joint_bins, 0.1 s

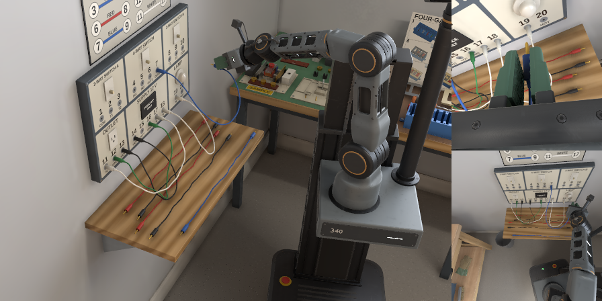R joints 121 0 112 -134 -13 -39, -183 -462 330, -30 -80 -51, -88 44 -17, 11. Torso joints 466. Base. Camera 1388 -236 1213, -78 -10 -62, -15 99 3

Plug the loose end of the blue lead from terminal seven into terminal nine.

129 141 108 126 117 124 0 128 128 128 128
